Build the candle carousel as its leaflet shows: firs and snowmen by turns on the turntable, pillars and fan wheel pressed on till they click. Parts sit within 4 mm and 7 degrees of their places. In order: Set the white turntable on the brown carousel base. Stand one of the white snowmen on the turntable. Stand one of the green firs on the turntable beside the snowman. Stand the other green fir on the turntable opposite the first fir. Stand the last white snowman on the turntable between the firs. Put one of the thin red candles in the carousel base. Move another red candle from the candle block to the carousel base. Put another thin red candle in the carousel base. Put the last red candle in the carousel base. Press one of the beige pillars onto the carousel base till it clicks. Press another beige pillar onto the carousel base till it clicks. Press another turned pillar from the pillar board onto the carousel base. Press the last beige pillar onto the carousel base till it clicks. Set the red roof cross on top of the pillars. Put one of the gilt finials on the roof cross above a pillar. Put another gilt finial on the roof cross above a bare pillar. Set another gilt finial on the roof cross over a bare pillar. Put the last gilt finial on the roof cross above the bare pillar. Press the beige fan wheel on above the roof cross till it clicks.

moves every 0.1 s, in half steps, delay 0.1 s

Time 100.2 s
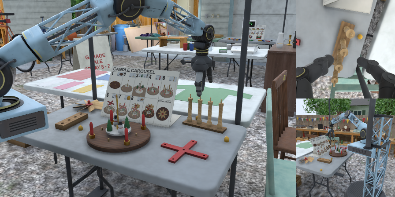C517 R565591589502600507535493594051t500462676i530625657m500536678r470622659e480488512

R499522499500498500500t500505500m500495500
R499540499t500508500m500492500
R500550500t500511500m500490500r500503497
R500558500t500512500m500489500
R500556500t500512500m500489500
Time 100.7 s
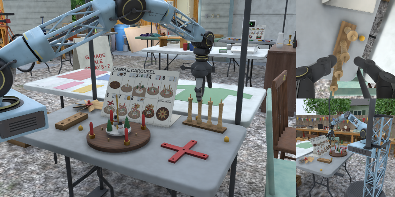C517 R565601589502600506534493594030t500472676i530625657m500525678r470621660e482493513

R500544500t500511500m500489500
R500528500t500507498i500498502m500490497r500502498
R500514500t500514493i500493506m500477489r500499500
R500504500t500522488m500466480r500496503
Rt500523488i500492506m500466481r500494505
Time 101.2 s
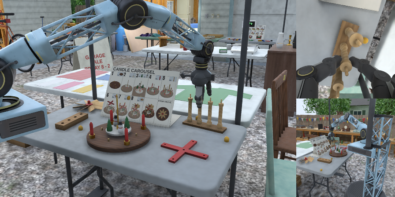C517 R565608589502600507534493594011t500481674i530619661m500515676r470616664e483496514

Rt500525489i500492506m500465481r500495504
Rt500524489i500492506r500496502
Ri500492505r500497502
Ri500492505m500464480r500497502
Ri500492505r500494504
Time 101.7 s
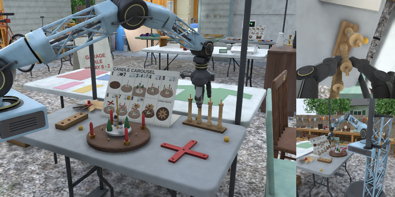C517 R565608589502600507534493594010t500482674i530607670m500515676r470609669e483496514

Ri500492505r500496503
R500498500i500493504r500498501
R500486500
R500470500
R497446500i500498501r500499501
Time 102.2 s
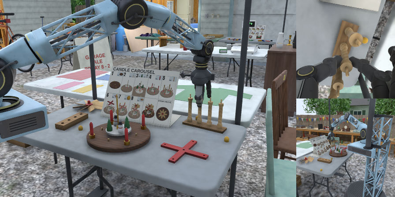C517 R565607589502600507534493594010t500482674i530599675m500515676r470605672e483496514

R496428499r500497501e488466489
R489408498r500499501e481452485
R481396497500504500500e474442484
R464392494500506500500i500499500r500499500e464426483
R447400492499508501500r500503498e457420479
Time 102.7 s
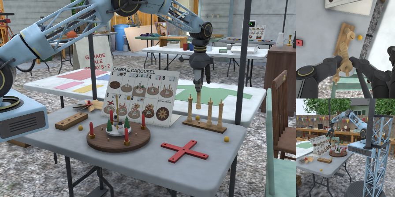C517 R560582588503600507536492593010t500482674i530597676m500515676r470604673e476480510

R429416489499510501500i500499500r500503498e448414477
R412434487499512501500i500498501r500499500e439412474
R399458486499514501500r500498501e434414475
R390476486499516501500e434420477
R387498484499516501500i500499500r500497502
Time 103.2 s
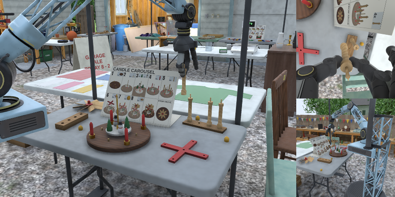C517 R537567585504600506546493588010t500482674i530595677m500515676r470604672e460457503

R387512484499516501500
R389524485499514501500r500498501
R390530486500514503500
R392538485500514503500
R396544483499514501500
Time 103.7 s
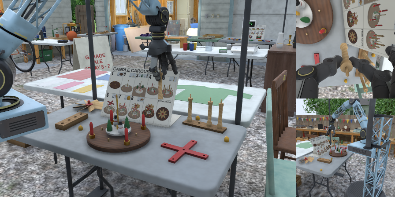C517 R508574581505600506558493581010t500482674i530594676m500515676r470601674e444444501

R399550486499514501500r500499500
R400556487499514501500
R405560486499514501500r500498501
R410562486499512501500r500497501
R423560489500510500500
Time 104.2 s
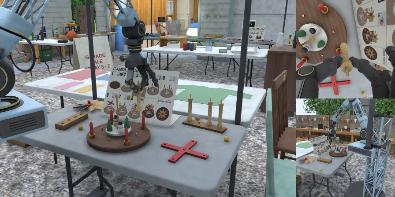C517 R485587578505600504567494574010t500483674i530594676m500515676r470600674e436440504

R437554491500508500500
R459544495501506501500r500497501
R479532497e510510509
R491516498
hold
